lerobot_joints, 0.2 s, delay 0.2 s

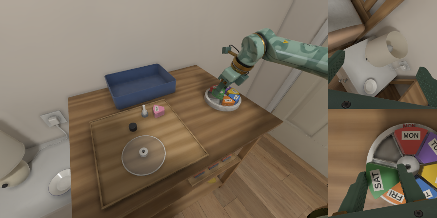R joints 115 79 -98 98 -114 86 -20, 555 -456 878, 31 8 -95, 25 -97 0, 45. L joints 65 127 -10 127 -103 85 57, 399 459 1166, 70 29 -66, 65 -63 42, 110. Torso joints 184. Base. Head -25 43. Camera 214 -35 1221, 66 -31 -68, -42 -91 0
{"right_j1.pos": 114.9, "right_j2.pos": 78.6, "right_j3.pos": -97.7, "right_j4.pos": 98.2, "right_j5.pos": -114.5, "right_j6.pos": 85.5, "right_j7.pos": -19.6, "right_grip.pos": 41, "left_j1.pos": 65.0, "left_j2.pos": 126.9, "left_j3.pos": -10.3, "left_j4.pos": 127.3, "left_j5.pos": -102.7, "left_j6.pos": 85.2, "left_j7.pos": 56.5, "left_grip.pos": 100, "t1.pos": 184.1, "forward.pos": 0.0, "left.pos": 0.0, "turn_left.pos": 0.0, "pan.pos": -25.0, "tilt.pos": 42.9}

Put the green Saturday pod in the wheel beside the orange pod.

{"right_j1.pos": 117.6, "right_j2.pos": 78.3, "right_j3.pos": -102.1, "right_j4.pos": 98.0, "right_j5.pos": -113.4, "right_j6.pos": 83.3, "right_j7.pos": -18.7, "right_grip.pos": 40, "left_j1.pos": 65.0, "left_j2.pos": 126.8, "left_j3.pos": -10.5, "left_j4.pos": 127.4, "left_j5.pos": -102.9, "left_j6.pos": 85.1, "left_j7.pos": 56.7, "left_grip.pos": 100, "t1.pos": 185.3, "forward.pos": 0.1, "left.pos": 0.0, "turn_left.pos": 0.0, "pan.pos": -25.0, "tilt.pos": 42.9}
